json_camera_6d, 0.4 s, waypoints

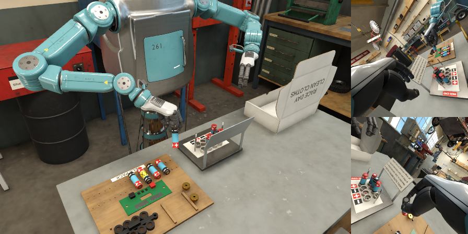R -4 40 890, 31 78 54, 86 1 -51, 7, tips 15 31 124, 15 61 125, 7 45 63. L 267 -127 1044, -10 97 20, 23 -17 96, 30, tips 15 -24 124, 24 -69 125, 6 -69 125. Base. Camera 1557, 0 -83 -55
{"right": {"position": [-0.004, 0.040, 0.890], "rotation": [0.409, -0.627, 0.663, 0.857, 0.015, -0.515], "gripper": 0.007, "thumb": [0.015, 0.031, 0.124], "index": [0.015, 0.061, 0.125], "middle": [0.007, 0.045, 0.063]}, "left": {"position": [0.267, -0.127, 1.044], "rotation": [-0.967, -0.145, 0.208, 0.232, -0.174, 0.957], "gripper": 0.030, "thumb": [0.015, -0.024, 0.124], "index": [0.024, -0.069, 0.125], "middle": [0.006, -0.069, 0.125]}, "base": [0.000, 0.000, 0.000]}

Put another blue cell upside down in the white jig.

{"right": {"position": [0.086, 0.020, 0.932], "rotation": [0.642, -0.743, 0.190, 0.603, 0.335, -0.724], "gripper": 0.000, "thumb": [0.017, 0.050, 0.118], "index": [0.018, 0.044, 0.118], "middle": [0.007, 0.045, 0.063]}, "left": {"position": [0.267, -0.127, 1.044], "rotation": [-0.967, -0.145, 0.208, 0.232, -0.173, 0.957], "gripper": 0.030, "thumb": [0.015, -0.024, 0.124], "index": [0.024, -0.069, 0.125], "middle": [0.006, -0.069, 0.125]}, "base": [0.000, 0.000, 0.000]}
